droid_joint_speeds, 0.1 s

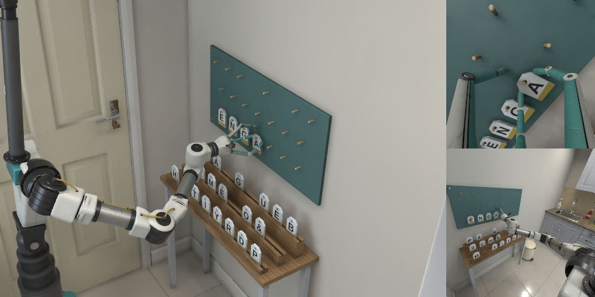R joints 69 27 -64 80 -19 -44 -100, 940 -122 355, 100 4 -1, -1 1 -100, 63, tips 0 -39 200, 32 19 199, -33 19 199. Torso joints 258. Base. Camera -220 -1792 1536, 44 73 -52, 86 -51 1

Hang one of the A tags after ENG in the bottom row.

[0.00, 0.00, 0.00, 0.00, 0.00, 0.00, 0.00, 0.72, 0.000, 0.000, 0.000, 0.000, 0.000, 0.000, 0.000, 0.000, 0.000, 0.000, 0.000, 0.000, 0.00]
